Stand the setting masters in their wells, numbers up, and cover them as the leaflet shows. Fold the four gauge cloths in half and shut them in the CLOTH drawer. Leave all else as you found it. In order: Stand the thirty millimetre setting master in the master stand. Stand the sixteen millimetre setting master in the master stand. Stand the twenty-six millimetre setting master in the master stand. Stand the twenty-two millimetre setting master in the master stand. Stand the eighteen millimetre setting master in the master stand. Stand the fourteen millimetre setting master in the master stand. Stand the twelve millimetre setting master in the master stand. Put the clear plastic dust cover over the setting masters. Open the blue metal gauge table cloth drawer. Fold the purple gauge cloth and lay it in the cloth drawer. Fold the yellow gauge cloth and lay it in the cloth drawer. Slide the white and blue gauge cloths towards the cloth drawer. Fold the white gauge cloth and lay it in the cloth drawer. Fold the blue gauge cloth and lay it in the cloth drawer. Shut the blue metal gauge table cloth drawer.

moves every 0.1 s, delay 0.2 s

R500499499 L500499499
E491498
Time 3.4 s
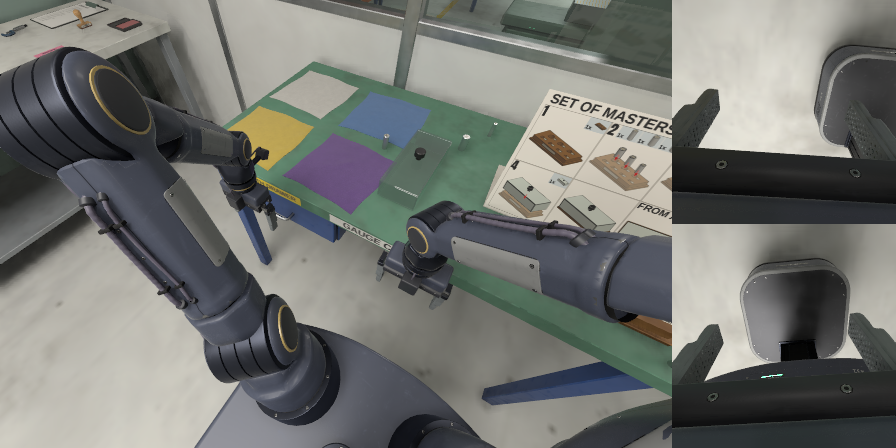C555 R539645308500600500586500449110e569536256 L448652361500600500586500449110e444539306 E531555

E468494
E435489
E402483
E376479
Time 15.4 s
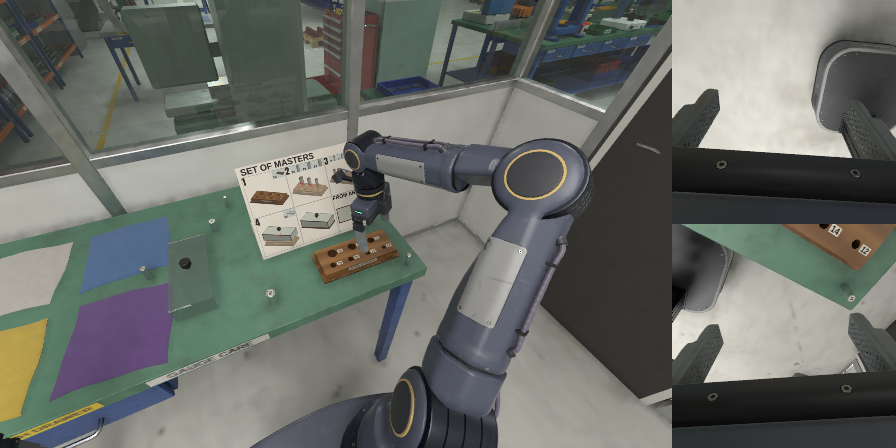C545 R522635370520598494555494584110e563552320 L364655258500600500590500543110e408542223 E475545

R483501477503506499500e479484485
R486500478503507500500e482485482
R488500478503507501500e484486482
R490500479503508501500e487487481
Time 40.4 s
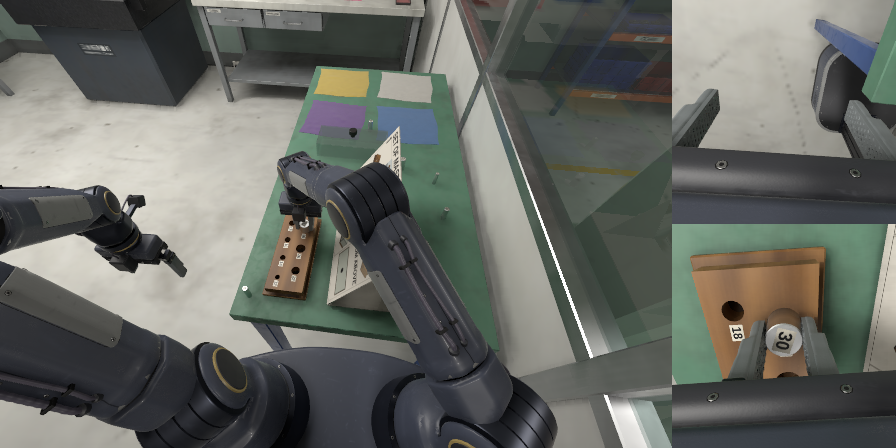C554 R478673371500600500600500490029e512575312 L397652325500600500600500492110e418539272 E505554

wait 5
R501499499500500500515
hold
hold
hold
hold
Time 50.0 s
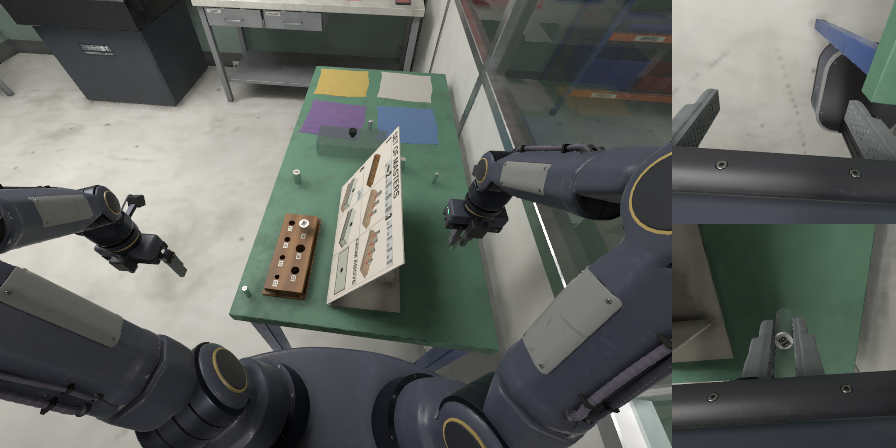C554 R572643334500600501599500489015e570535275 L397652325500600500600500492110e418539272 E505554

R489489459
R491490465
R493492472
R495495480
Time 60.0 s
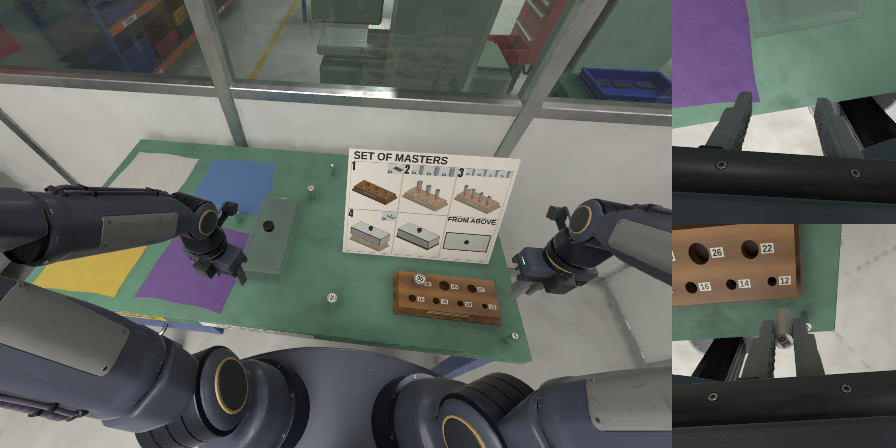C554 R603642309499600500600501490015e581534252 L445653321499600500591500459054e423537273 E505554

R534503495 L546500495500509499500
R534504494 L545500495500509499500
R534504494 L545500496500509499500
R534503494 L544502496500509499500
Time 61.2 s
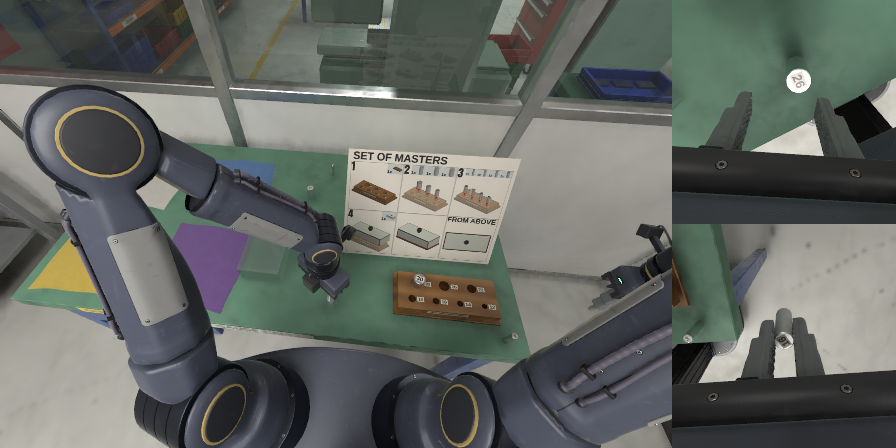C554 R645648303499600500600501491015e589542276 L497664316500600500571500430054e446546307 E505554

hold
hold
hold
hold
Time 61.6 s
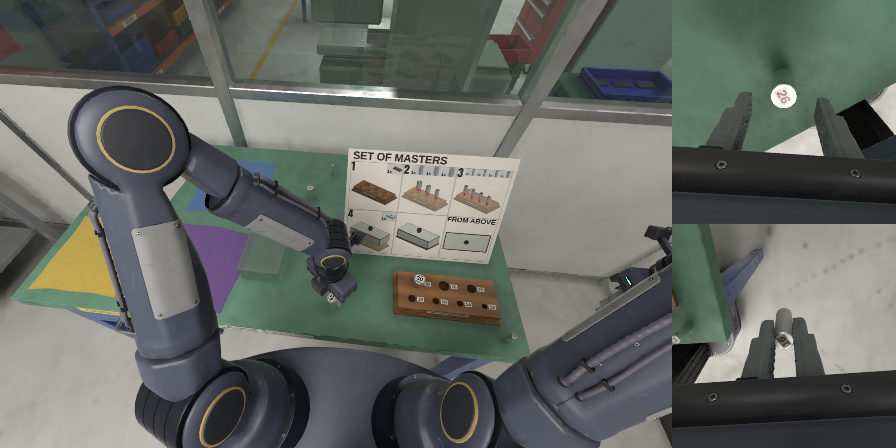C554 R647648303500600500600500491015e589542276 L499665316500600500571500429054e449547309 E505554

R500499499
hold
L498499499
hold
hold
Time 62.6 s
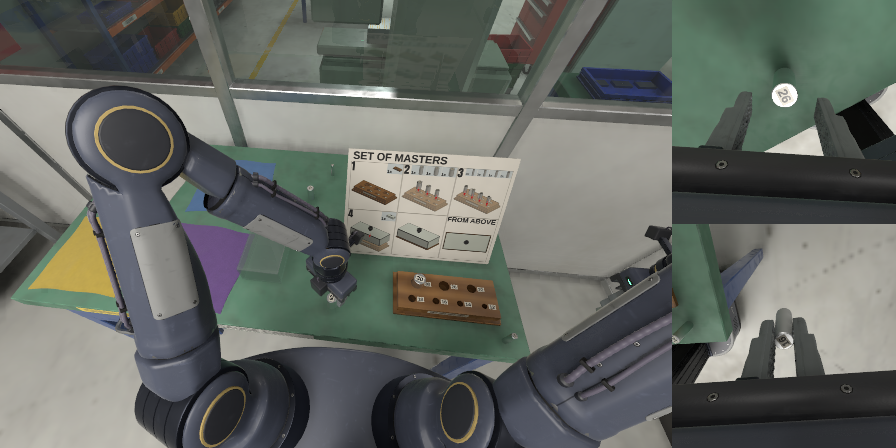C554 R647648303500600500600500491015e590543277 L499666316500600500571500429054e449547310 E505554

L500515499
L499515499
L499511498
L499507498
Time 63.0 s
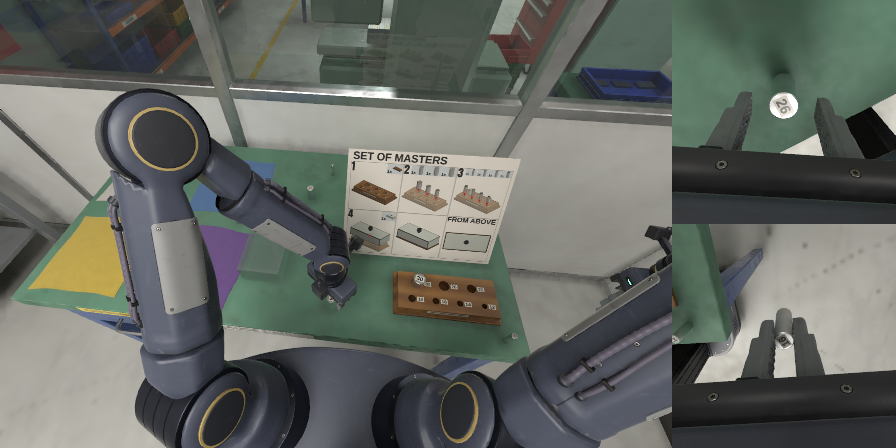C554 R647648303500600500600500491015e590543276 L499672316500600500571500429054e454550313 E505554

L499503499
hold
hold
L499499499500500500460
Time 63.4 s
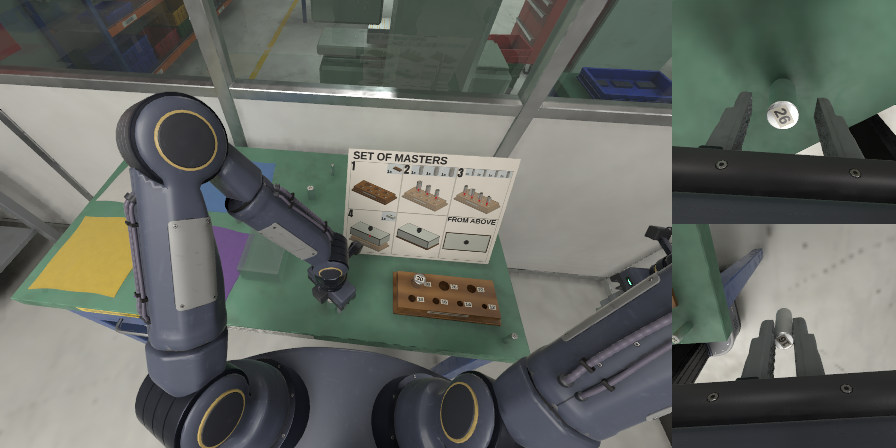C554 R647648303500600500600500491015e590543276 L499675316500600500571500429054e456551314 E505554

hold
hold
hold
hold
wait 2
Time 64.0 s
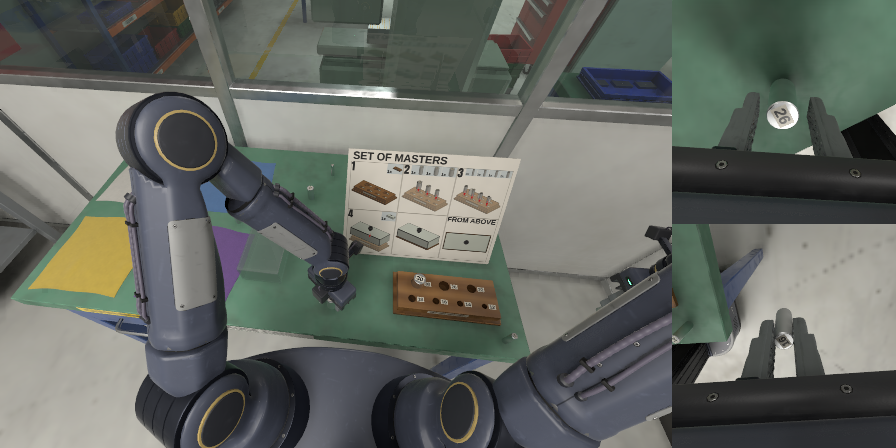C554 R647648303500600500600500491015e590543276 L499675316500600500571500429025e456551314 E505554

hold
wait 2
L499490499
L499480499
L499469499
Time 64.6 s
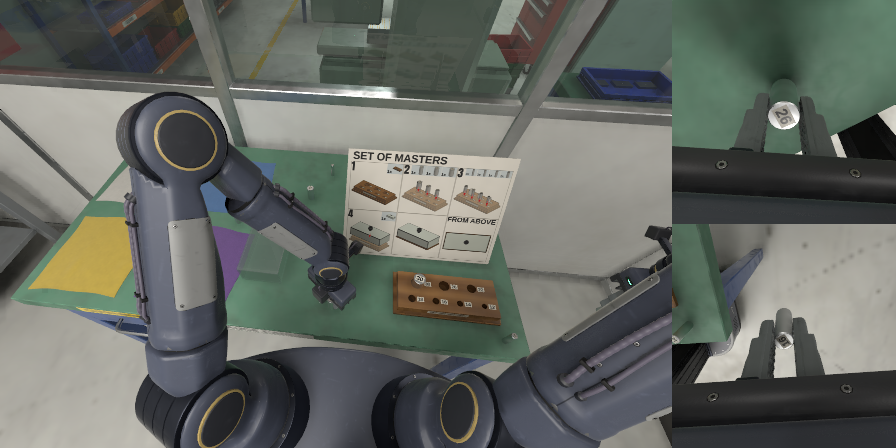C554 R647648303500600500600500491015e589543276 L499674316500600500571500429025e455550313 E505554

L501463500
L506464501501501500500
L513471501
L521480502500501500500
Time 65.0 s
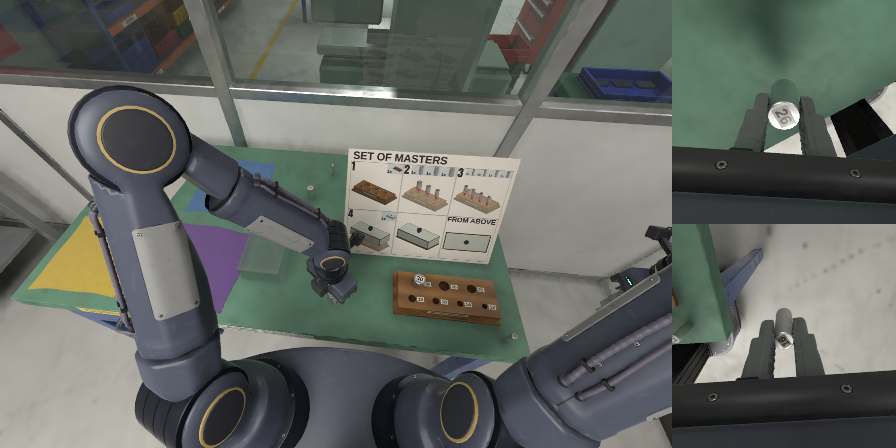C554 R647648303500600500600500491015e590543277 L500660316500600500570500429025e447544306 E505554

L528487503500502500500
L534493503500503500500
L538496504500503500500e526511515
L540497504500503500500e528513515
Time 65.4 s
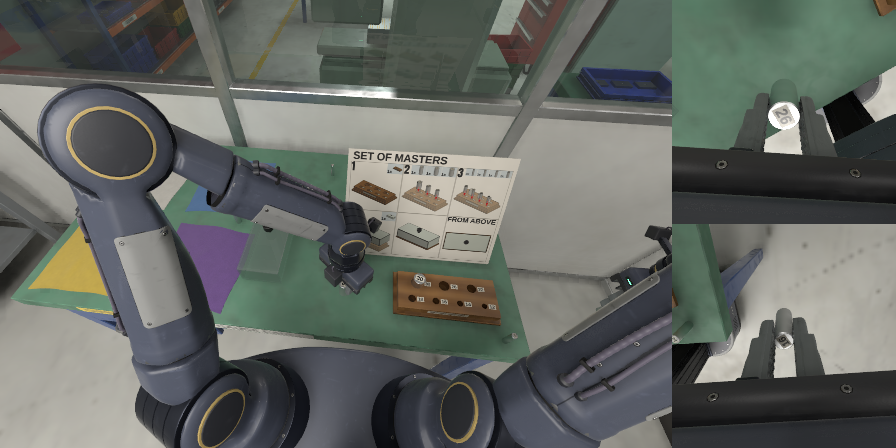C554 R647648303500600500600500491015e590543276 L510654317500600500569501427025e452545307 E505554

L540498504500503499500
L539498504500503499500
L539497504501503500500
L539497504501503500500
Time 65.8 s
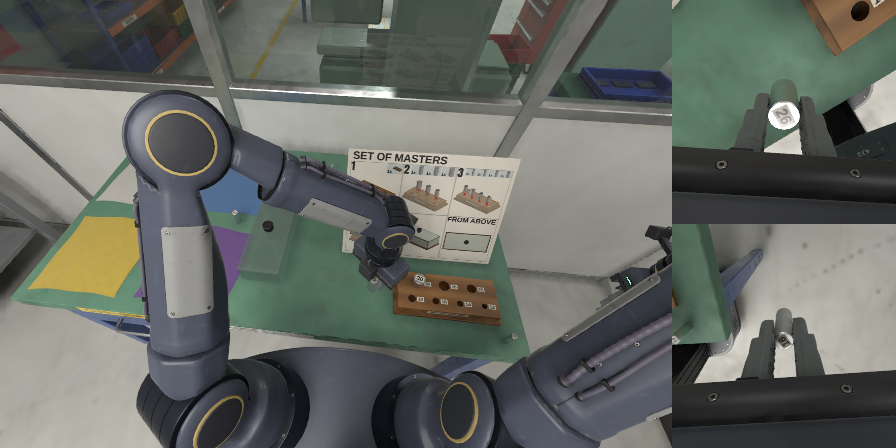C554 R647648303500600500600500491015e589542276 L527653319500600500565500424025e465551312 E505554

L540498504500503499500
L540498504500503499500
L539497504500503499500
L540497504501503500500
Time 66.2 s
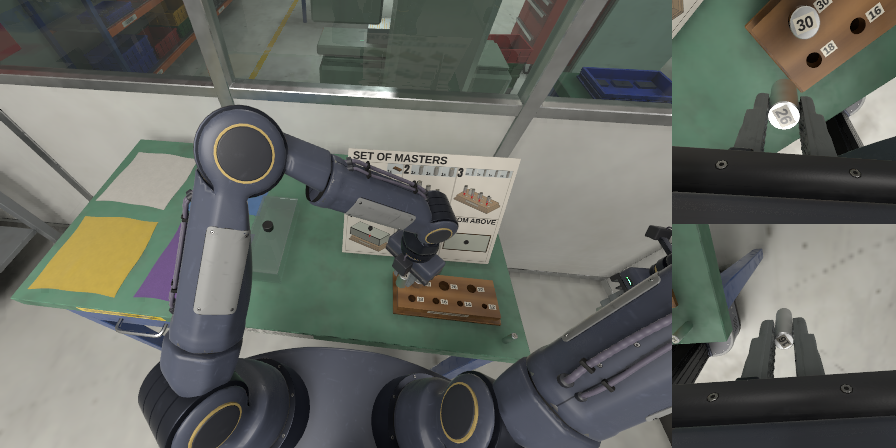C554 R647648303500600500600500491015e589542276 L545653322500600500562500421025e478557314 E505554

L539499504501503500500
L534504504e528522502
L529510504500502499500
L521518503
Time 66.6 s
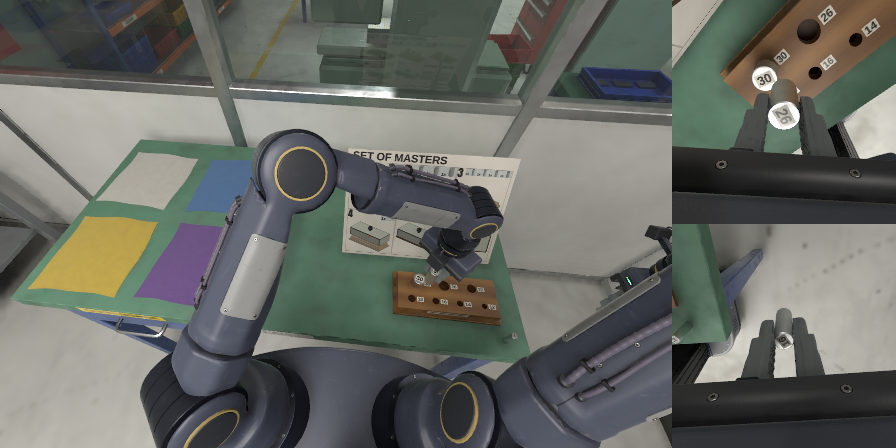C554 R647648303500600500600500491015e589542276 L562652324499600500558501419025e492565315 E505554

L513523501
L508521501
L504516500
L502508500
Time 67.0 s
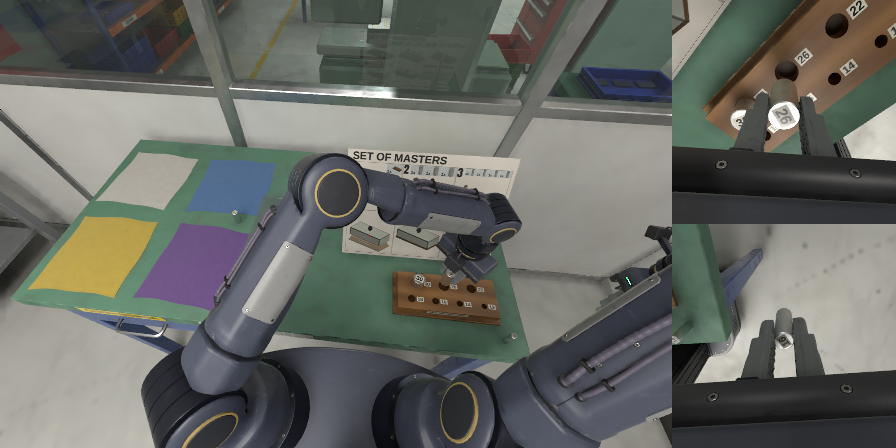C554 R647648303500600500600500491015e589542276 L571662325500600500557500418025e499573315 E505554

hold
hold
hold
hold
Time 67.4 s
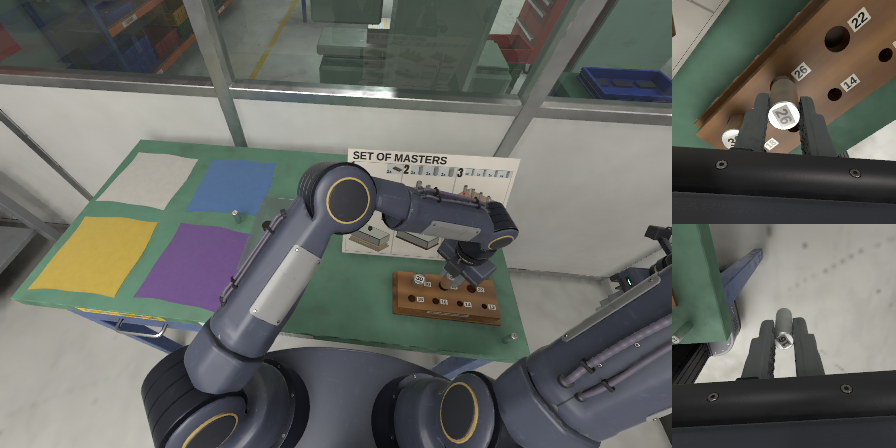C554 R647648303500600500600500491015e589542276 L572664326500600500557500418025e500575315 E505554

hold
L498500499
L498501500
L498503500
L498503500
L499504499
L499504499
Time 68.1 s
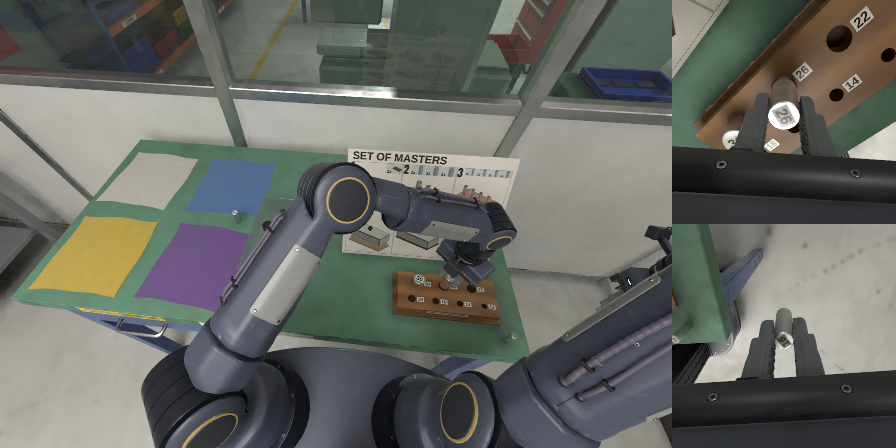C554 R647648303500600500600500491015e589542276 L572666326500600500557500418025e500575316 E505554

L499504499
L499504499
L499504499
L499504500
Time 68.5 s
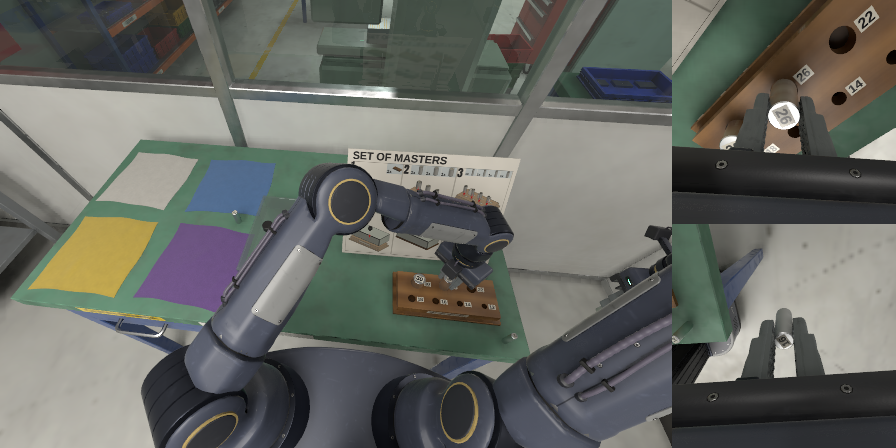C554 R647648303500600500600500491015e589542276 L572668326500600500557500418025e501576316 E505554

L499504500
L499505499
L499504499
L499503499
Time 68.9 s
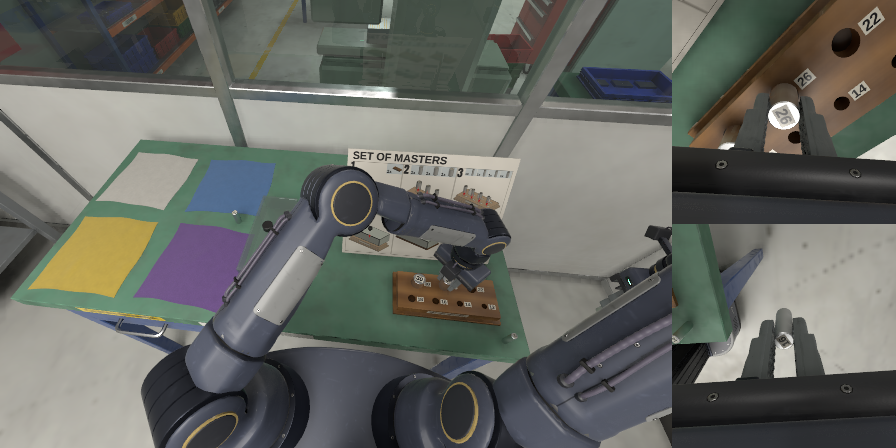C554 R647648303500600500600500491015e589542276 L572671326500600500557500418025e502578316 E505554

L499502499
L499501499
L499502499
L499503499
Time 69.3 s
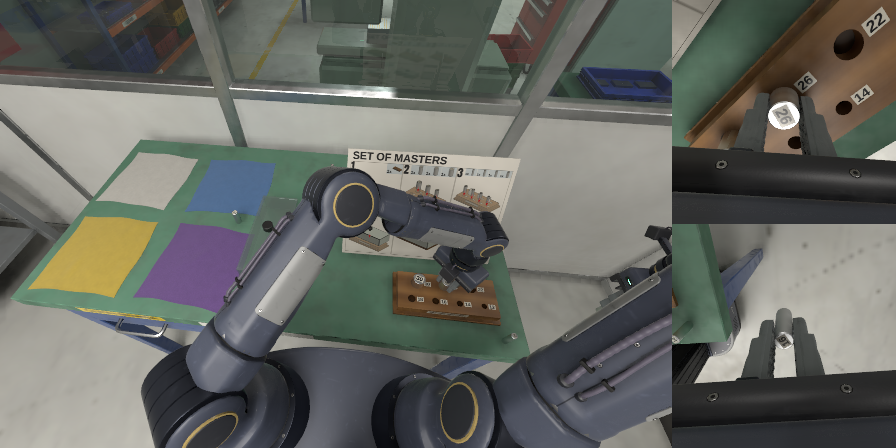C554 R647648303500600500600500491015e589542276 L572672326500600500557500418025e502578316 E505554

L499499499
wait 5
L499499499500500500517
hold
L498499499
hold
hold
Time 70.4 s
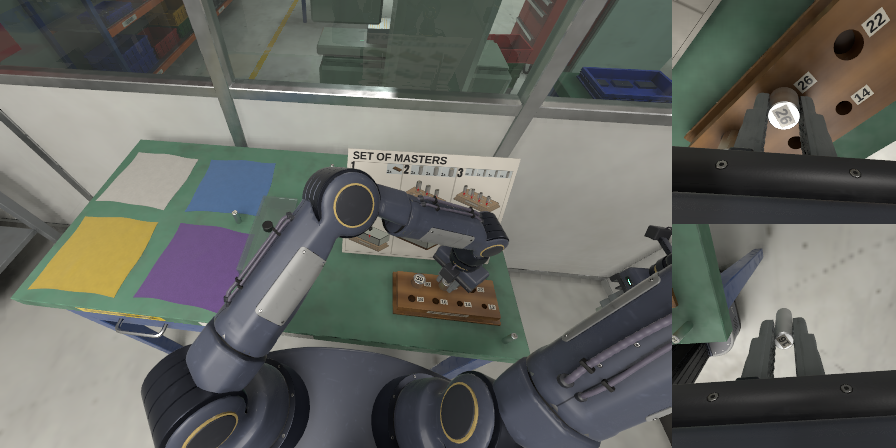C554 R647648303500600500600500491015e589542276 L572672326500600500557500418038e502578316 E505554

hold
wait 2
L499488499
L499475499
L497464499
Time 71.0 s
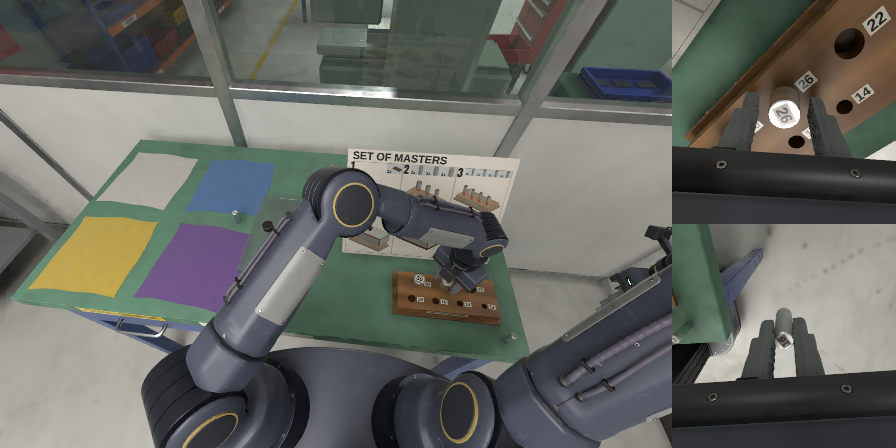C554 R647648303500600500600500491015e589542276 L571672326500600500557500418042e502577316 E505554

L493460500
L484466501500497500500
L473474503500495500500
L462485504500493500500
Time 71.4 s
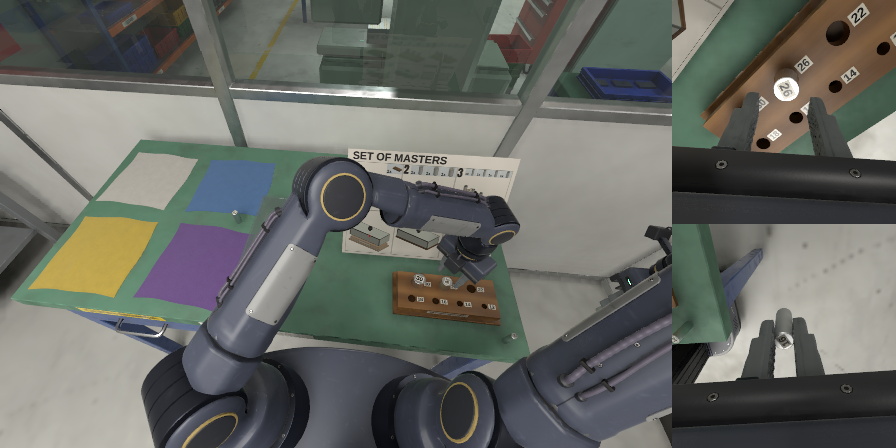C554 R646648303500600500600500491015e589542276 L568655326500600501558500419042e496568314 E505554

L454492506500492500500
L451497506499492500500e461483506
L451498506499491500500e461485504
L451498506500491500500e463484499
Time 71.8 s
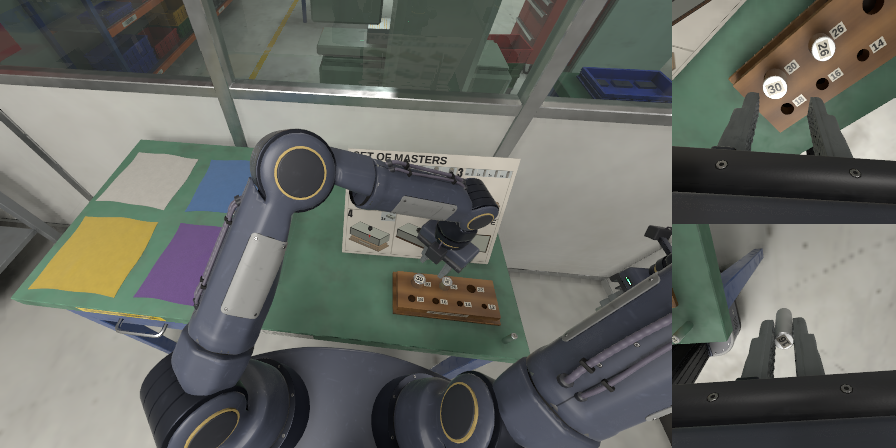C554 R647648303500600500600500491015e589542276 L553651328500600501566500425042e480559316 E505554

L451497506500492501500e464484496
L450497506500492501500e464486495
L451497506500492500500
L451497506500491500500
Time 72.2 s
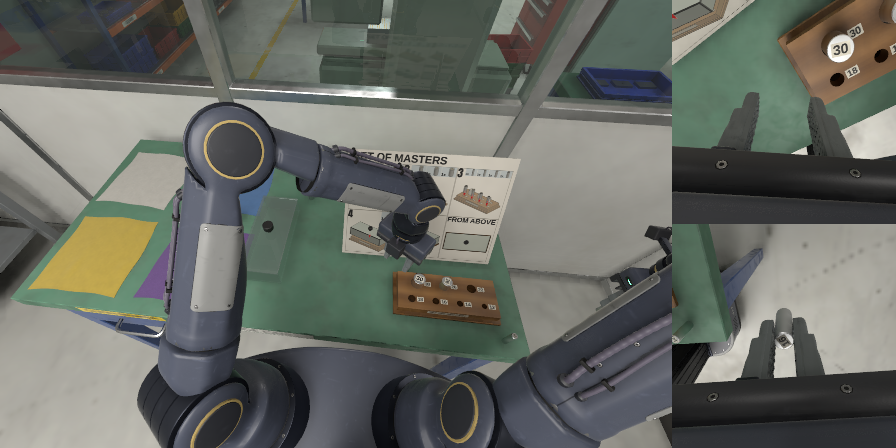C554 R647648303500600500600500491015e589543276 L532651331500600500575500434042e464552314 E505554

L450497506500491500500
L449498506500491500500
L451498506500492501500
L451497506500492501500
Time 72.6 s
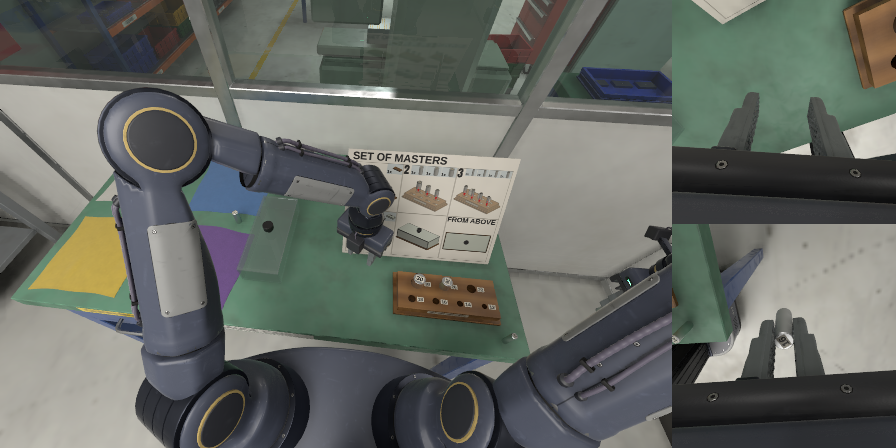C554 R647648303500600500600500491015e590543276 L508650335501600501584500446042e448546308 E505554

L451497506500492500500
L452498508500491500500
L457498510499491500500
L463499516499492500500
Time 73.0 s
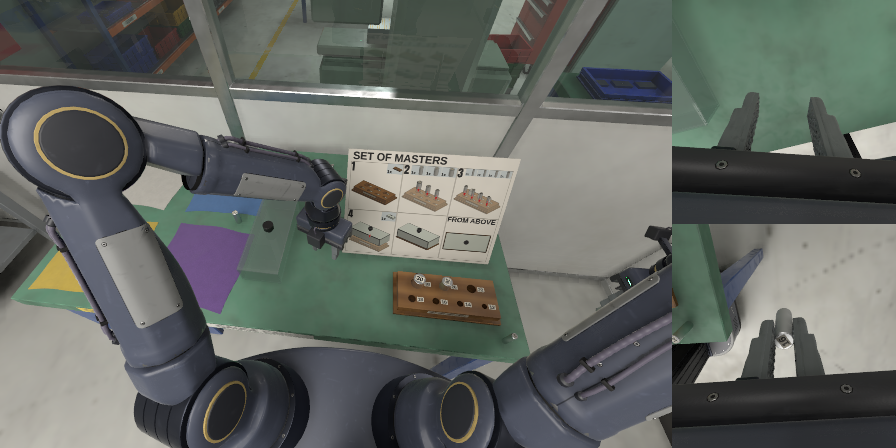C554 R647648303500600500600500491015e590543277 L488649338500600501590500457042e436543301 E505554

L471500522500493501500
L481502529501494501500
L488503535500496500500e498513519
L496504540500497500500e502517526
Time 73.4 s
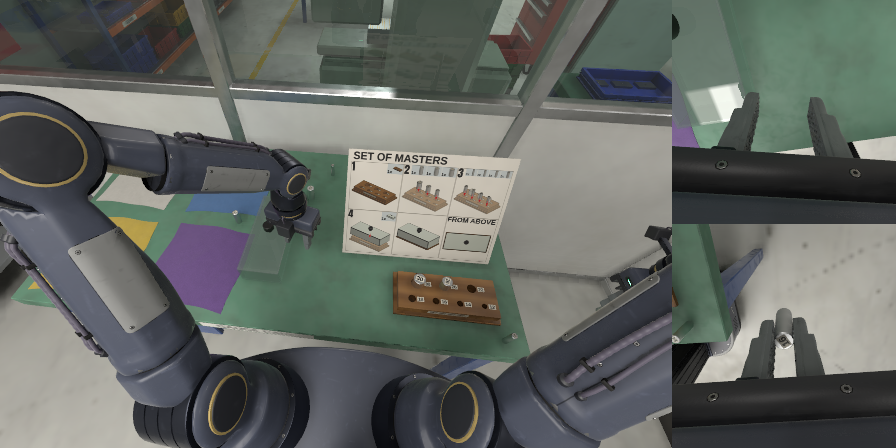C554 R647648303500600500600500491015e590543277 L476649346500600500594500466042e432544301 E505554

L502504545500496500500e507519529
L505504547501496500500e512522531
L505505548501496500500
L506505548501497500500
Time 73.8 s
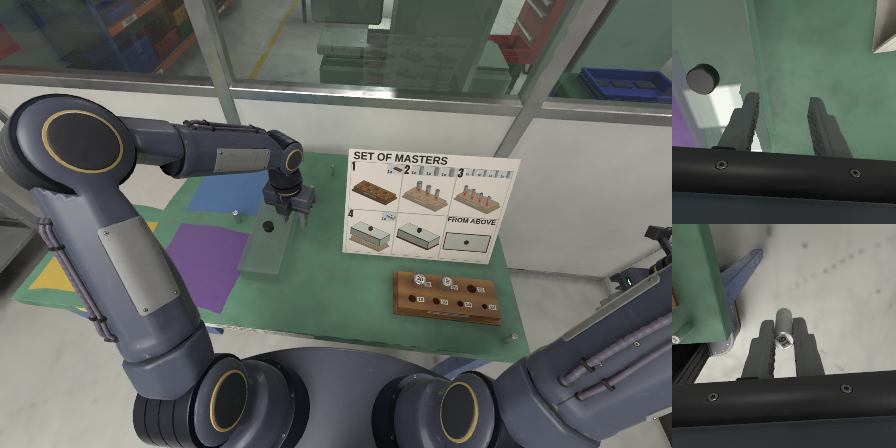C554 R647648303500600500600500491015e590543276 L475651367500600500596500472042e434553313 E505554

L506505548501497500500
L506504548501496500500
L506504547500496500500
L506505547500497500500
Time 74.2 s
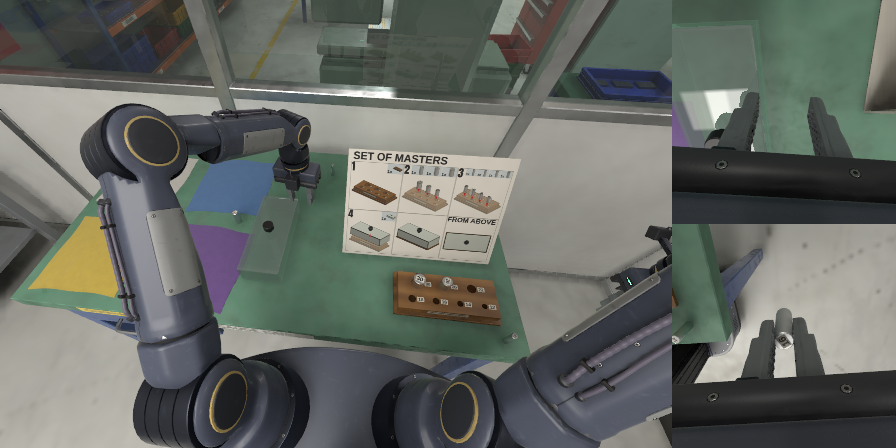C554 R647648302500600500600500491015e590543276 L478653388500600500597500477042e441564325 E505554

L505507545501497500500
L504514535
L502522521501498500500
L500523510
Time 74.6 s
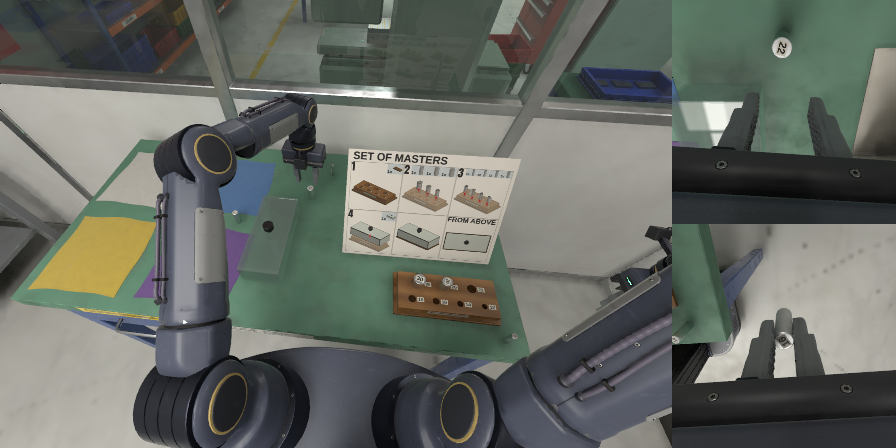C554 R647648302500600500600500491015e590542276 L480656405500600499598500481042e451581335 E505554

L499519504
L499510500
L499503499
hold
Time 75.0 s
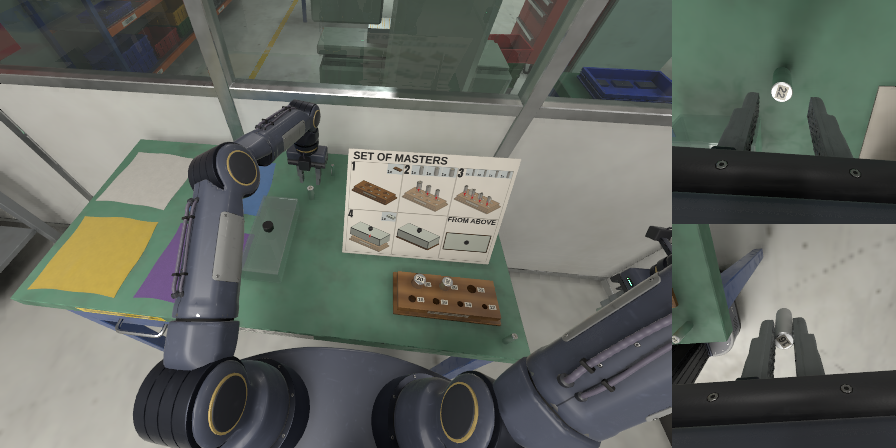C554 R647648302500600500600500491015e590542276 L480665409500600500598500482042e453587338 E505554

hold
L499503499
L499507499
L499511499
L498513499
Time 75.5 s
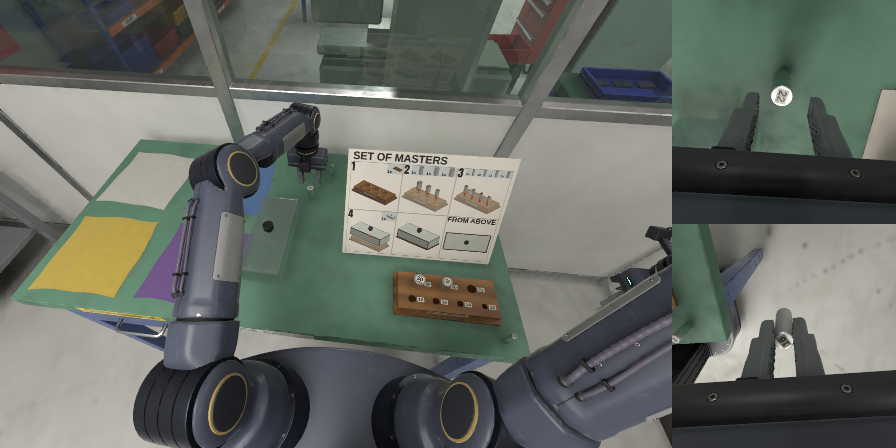C554 R647648302500600500600500491015e590543276 L480667409500600500598500483042e453588338 E505554

L498514499
L499515498
L499511498
L499507499
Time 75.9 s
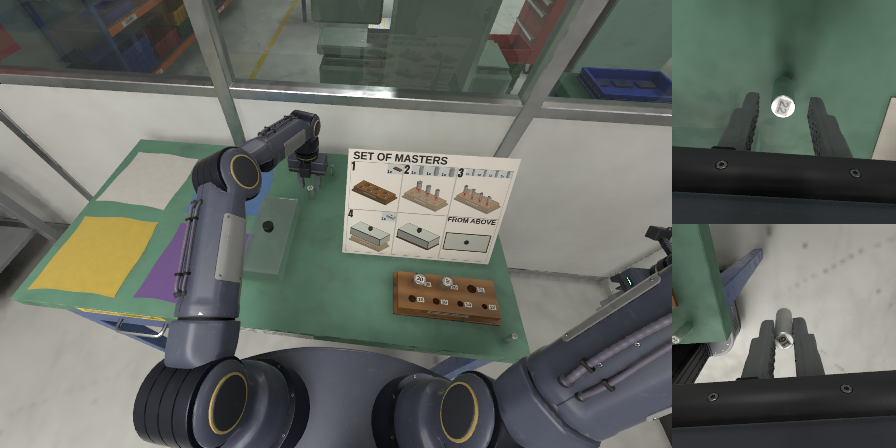C554 R647648302500600500600500491015e590543276 L480672409500600500598500483042e453591339 E505554

hold
hold
hold
hold
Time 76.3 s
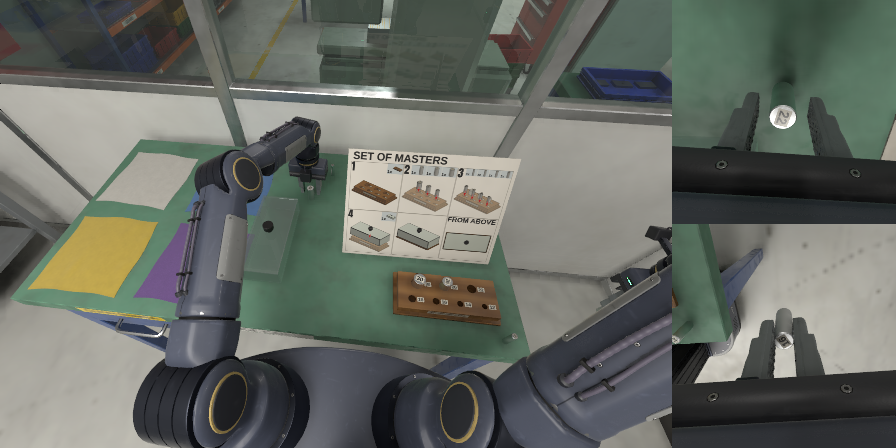C554 R647648302500600500600500491015e590543276 L480675409500600500598500483042e453592339 E505554

hold
L500499498
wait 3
L499499499501500500468
hold
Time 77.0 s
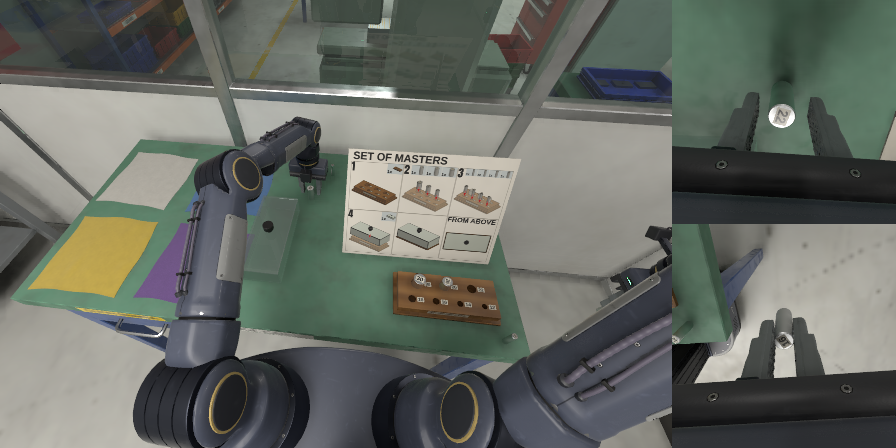C554 R647648302500600500600500491015e590543276 L480675409500600500598500483042e453592339 E505554

hold
hold
hold
hold
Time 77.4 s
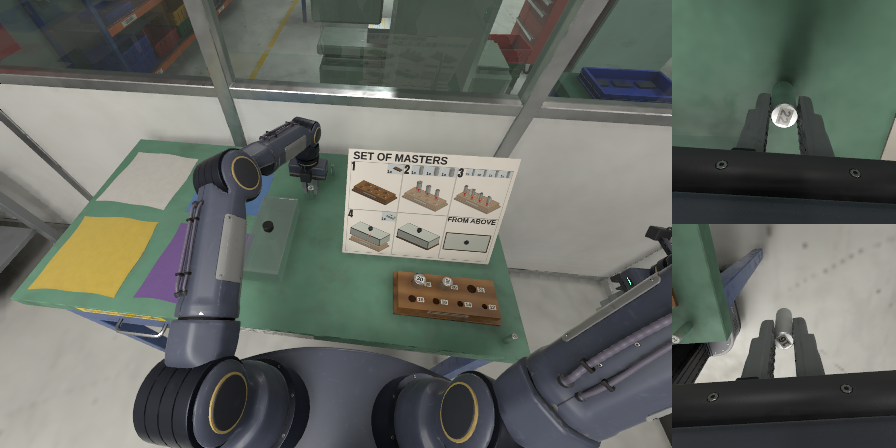C554 R647648302500600500600500491015e590543276 L480675409500600501598500483021e453591339 E505554

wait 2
L499488499
L499475498500501500500
L499461496
L499455494499500500500e497481494
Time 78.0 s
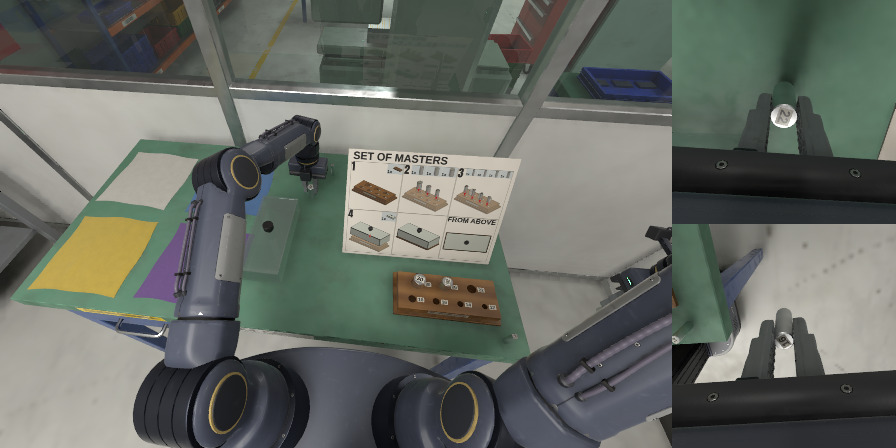C555 R647648302500600500600500491015e590543276 L480669408500600501598500482021e453589338 E505554

L498458488e493478492
L497467481499501500500
L497476472500502500500
L496483463500503500500
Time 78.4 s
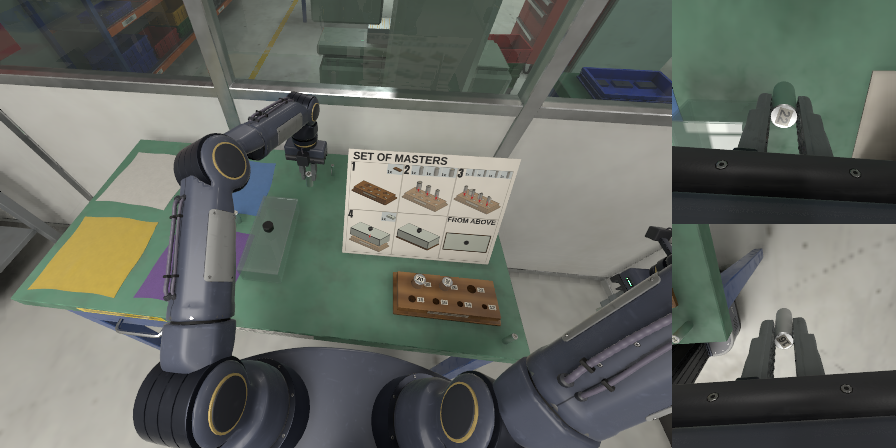C554 R647648302500600500600500491015e590543276 L480654404500600500598500481021e449577334 E505554

L495491455500503500500
L495495451499504500500
L495497450499504500500
L496497451499503500500
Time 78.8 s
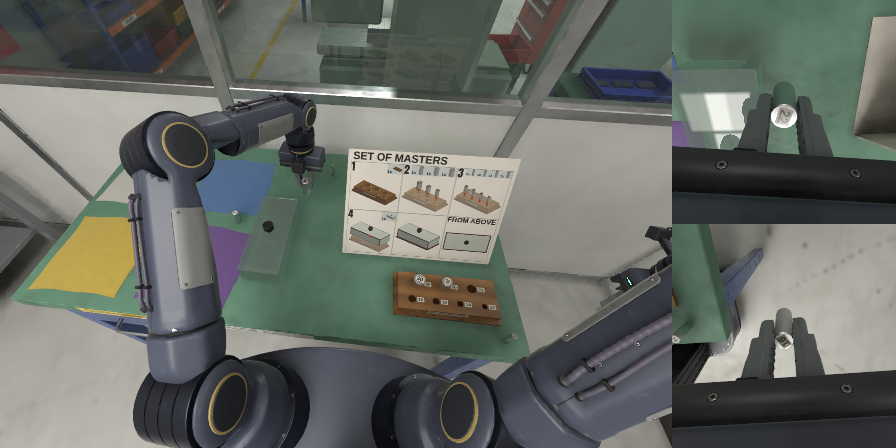C554 R647648302500600500600500491015e590543276 L479649386500600500597500476021e441562323 E505554

L496497450499503500500
L495497450500504500500e485480474
L495497450500504500500
L496497450499504500500
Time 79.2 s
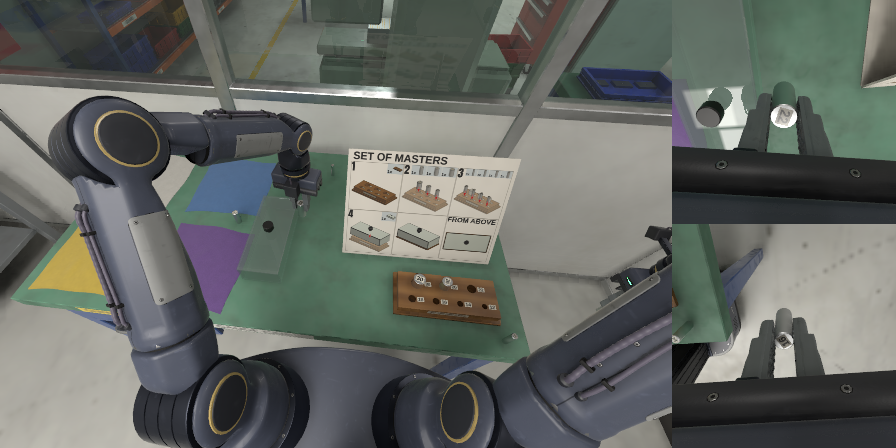C554 R647648302500600500600500491015e590543276 L477648365499600500596501471021e435551311 E505554

L501497455499503500500
L507498460500504500500
L515498467500505500500
L523498473499507500500
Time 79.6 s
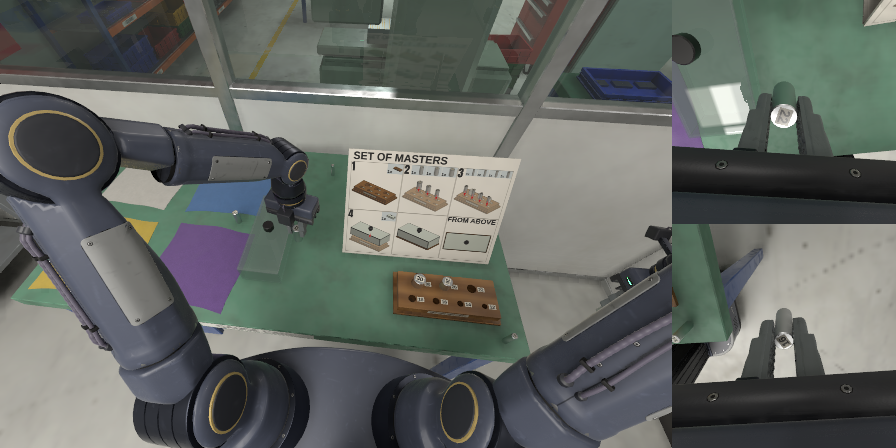C554 R647648303500600500600500491015e590543277 L479648344499600500594501465021e433544301 E505554

L534499480499508500500
L541500485500509499500
L545500490500509499500
L547500491500509500500
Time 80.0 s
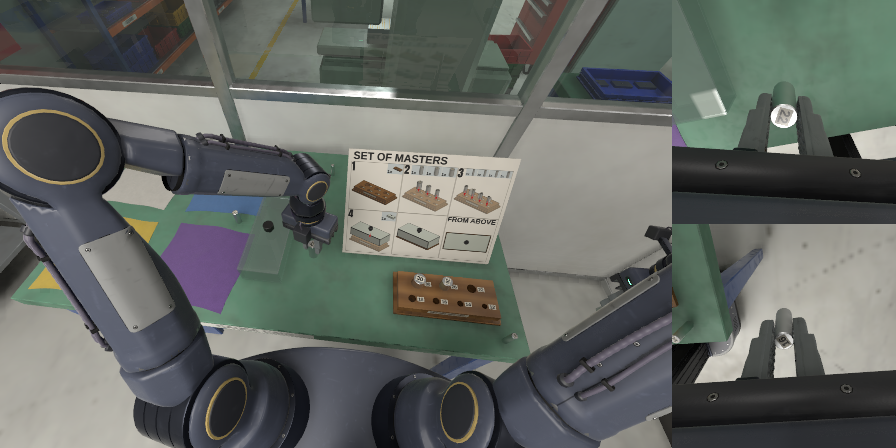C554 R647648303500600500600500491015e590543276 L494648336499600500589500454021e438543302 E505554

L549500492500509500500
L547499492500508499500
L547499492500508499500
L546500491500509499500e532513514
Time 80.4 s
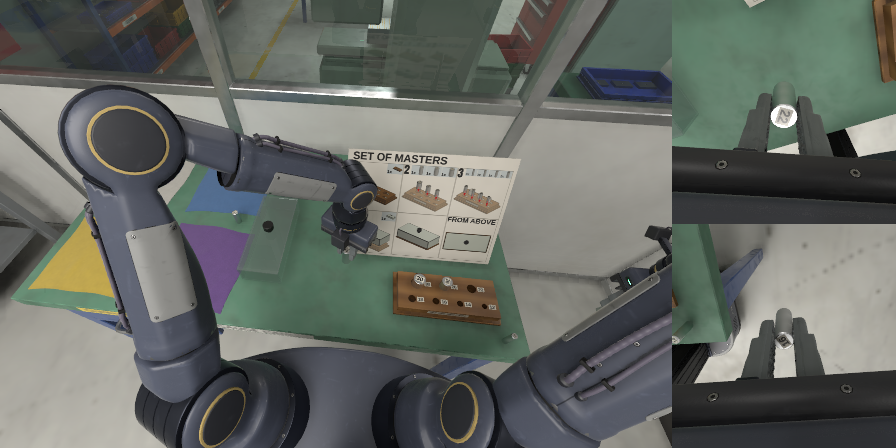C554 R647648303500600500600500491015e589543276 L513648334499600499583500444021e452547309 E505554

L548500491500509499500e534514513
L546500492500509500500e536514509
L547499492501509500500e537515506
L547500492501509499500
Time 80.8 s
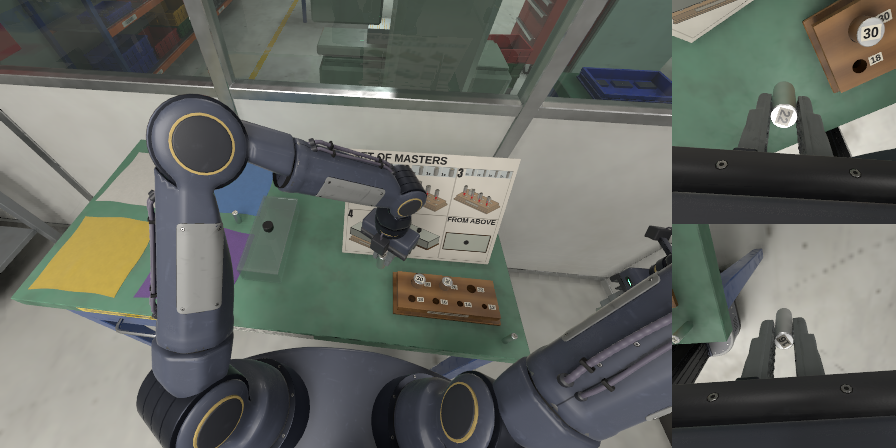C554 R647648303500600500600500491015e589543276 L536649330499600499573500432021e467553314 E505554

L547500491500508499500
L546499491500508500500
L547499492500509499500
L548500492500509499500
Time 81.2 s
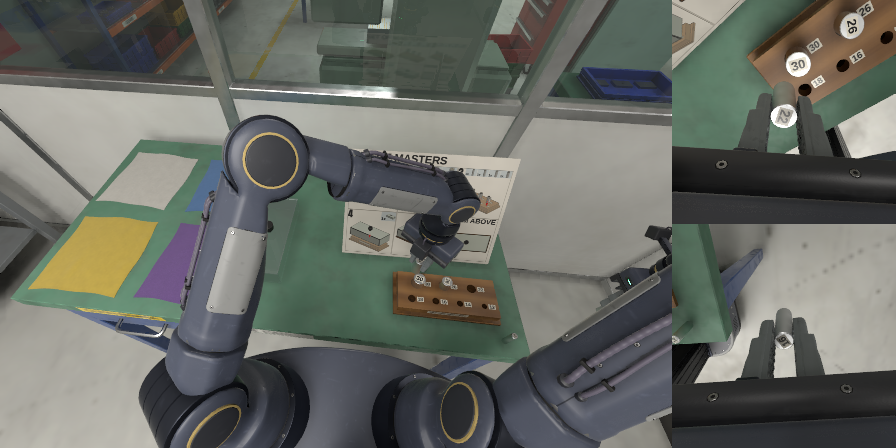C554 R647648303500600500600500491015e589542276 L557649327499600499564500423021e484560315 E505554

L547500492500509499500
L546501491501509499500
L542507492501508499500
L535514495500506500500
